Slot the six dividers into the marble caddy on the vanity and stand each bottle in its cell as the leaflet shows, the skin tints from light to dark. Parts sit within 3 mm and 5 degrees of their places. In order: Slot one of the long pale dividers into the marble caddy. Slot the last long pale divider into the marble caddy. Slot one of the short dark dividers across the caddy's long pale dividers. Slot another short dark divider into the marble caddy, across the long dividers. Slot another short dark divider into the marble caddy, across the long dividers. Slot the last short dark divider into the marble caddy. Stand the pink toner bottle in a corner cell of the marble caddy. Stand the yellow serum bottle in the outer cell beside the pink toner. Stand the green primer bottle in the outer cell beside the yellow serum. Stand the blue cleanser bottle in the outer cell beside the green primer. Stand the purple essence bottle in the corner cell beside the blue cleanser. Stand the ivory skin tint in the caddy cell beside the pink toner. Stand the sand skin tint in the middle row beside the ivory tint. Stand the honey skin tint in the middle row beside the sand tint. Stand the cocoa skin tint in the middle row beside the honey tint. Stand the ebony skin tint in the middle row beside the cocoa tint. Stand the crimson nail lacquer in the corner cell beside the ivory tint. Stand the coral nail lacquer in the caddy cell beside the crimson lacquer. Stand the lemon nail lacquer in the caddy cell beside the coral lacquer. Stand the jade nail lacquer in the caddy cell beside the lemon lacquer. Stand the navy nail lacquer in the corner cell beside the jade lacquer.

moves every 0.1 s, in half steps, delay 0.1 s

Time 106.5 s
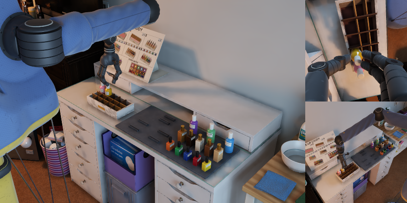C532 R430755716494600496415493447024t500476677i515523678m485523678e484627633

R571476437e569478451
R577482431e570476445
R579486433500498498500e568484438
R583490436e566492438
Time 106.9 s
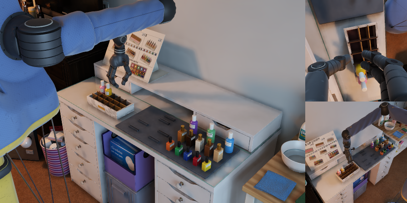C532 R447751701495600497416494447024t500476677i515523678m485523678e500621621

R585494436e563494436
R585494438e559492435
R584494440e555490435
R585498438e553494433
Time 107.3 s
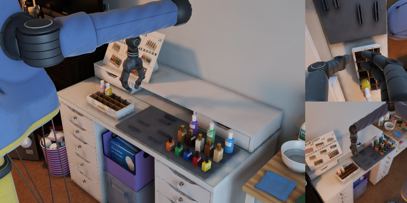C532 R466750687495600497416494446024t500476677i515523678m485523678e515618605

R587496438e551492431
R587498438500498500500
R586498440
R586500440500500498500
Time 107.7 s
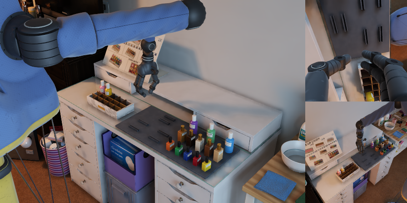C532 R485750673495600497416494445024t500476677i515523678m485523678e526616588

R584498440e535492431
R587498438e531492431
R587496438500498498500e531494427
R587498438e529496427
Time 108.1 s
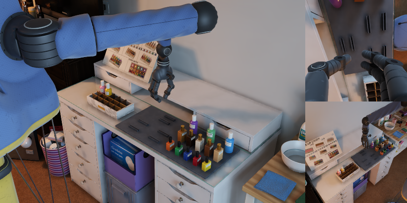C532 R505750660496600497416495445024t500476677i515523678m485523678e535614571

R586496440e523496434
R584498440e520498436
R587496438e518496436
R585496438500498498500
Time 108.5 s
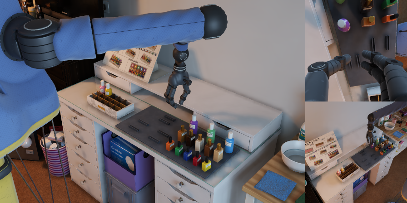C532 R524750646496600497417495445024t500476677i515523678m485523678e540612555

R587498438
R585500438
R585498438e510502445
R582498440e507498452
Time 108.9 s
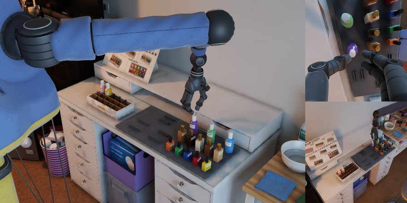C532 R544750632496600498417496444024t500476677i515523678m485523678e543612539

R580500444e506500456
R569500451500498498500
R550504461
R528502477500500498500
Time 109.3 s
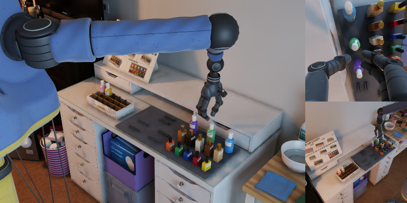C532 R561751620497600498418496443024t500476677i515523678m485523678e544611529

R509500491
hold
hold
hold
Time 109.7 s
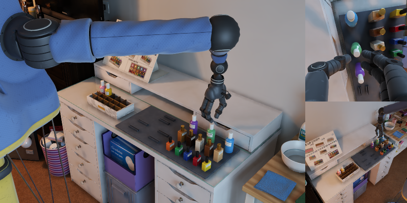C532 R563752618497600498418496443024t500476677i515523678m485523678e545612526

R498514500
R498534500
R498544500
R496544500
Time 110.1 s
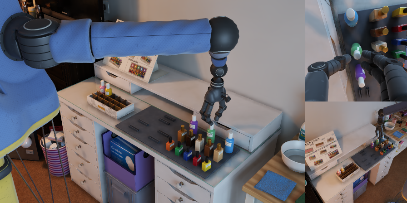C532 R563757618497600498418496444024t500476677i515523678m485523678e545614528

R496530500
R496514500
R498502500
hold
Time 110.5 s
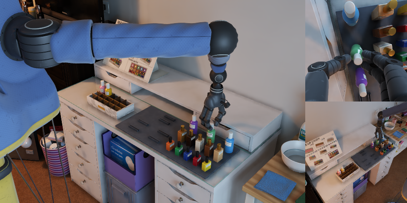C532 R563764618497600498418496444024t500476677i515523678m485523678e544618530

hold
hold
Rt500506500i500495500m500495500
hold
Rt500506500i500494500m500495500
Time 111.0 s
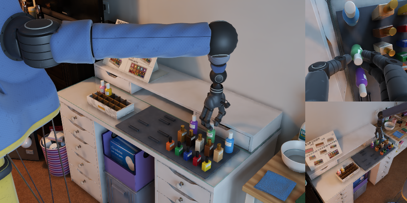C532 R563764618497600498418496443020t500479677i515521678m485521678e544618530

Rt500506500i500494500m500495500
Rt500506500i500494500m500495500
Rt500501500i500499500m500495500
Rt500505498i500496498m500497499
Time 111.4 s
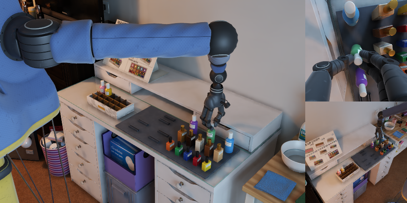C532 R563764618497600498418496444010t500484678i515517679m485516679e544618530

Rt500509495i500492496m500494497
hold
hold
R496484500t500508497i500494498e501494506
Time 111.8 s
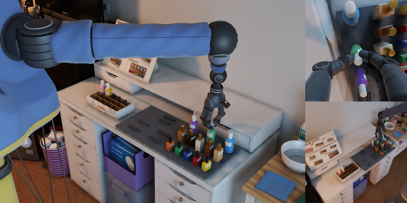C532 R563764618497600498418496443009t500484676i515515678m485515678e544618530

R494462499e502480498
R492436503
R483414506
R468406517t500509497i500493498m500494498
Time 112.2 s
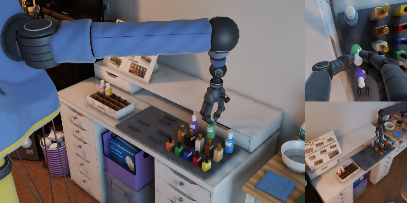C532 R562755619497600498418497444009t500484676i515515678m485515678e545614528

R453406527t500510496i500492497m500493497
R438420540498498502500t500511496i500491497m500492497e495464530
R423438549
R414456556
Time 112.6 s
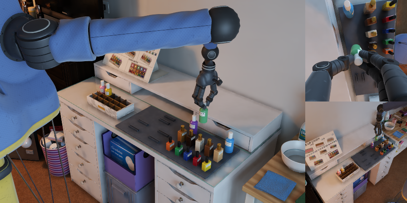C532 R552736626497600498418497443008t500485676i515515678m485515678e544605527

R408470557
R406482559498498502500e489496569
R406490559e487496573
R405494561e485502575
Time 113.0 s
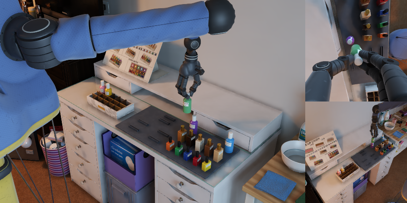C532 R532731639497600497419496442008t500485676i515515678m485515678e542602540

R408498559e483506575
R407502561500498502500e480510576
R407506561e478514576
R407506563e474514580
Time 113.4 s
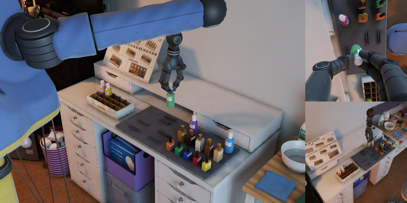C532 R512732653496600497419495442008t500485676i515515678m485515678e539602557

R409508561e470514581
R409510561500498502500e468516579
R409510563e464518581
R409510563e457520584
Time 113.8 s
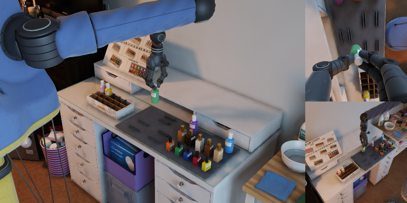C532 R493735667496600496420494441008t500485676i515515678m485515678e532605575

R409510563500498500500e456520582
R409510563e454520578
R411510564e450520575
R411510564e444522579
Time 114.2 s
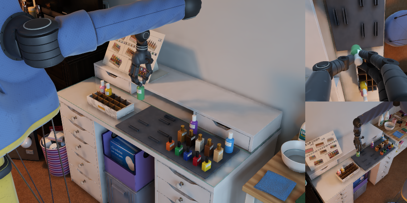C532 R473738682496600496420494440008t500485676i515515678m485515678e522608594

R411508564e440520576
R409510563502498500500e436522574
R409516561e437528570
R413512564e433520570
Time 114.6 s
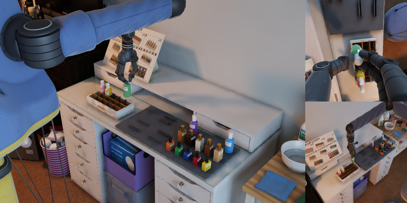C532 R454741697495600496421494439008t500485676i515515678m485515678e509612612

R416522556500498500500
R429522549
R448524535
R470514519
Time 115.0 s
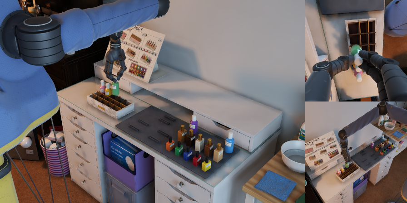C532 R438747709495600495421493439008t500485676i515515678m485515678e494617626

R487508505
R496502500
hold
R498498500
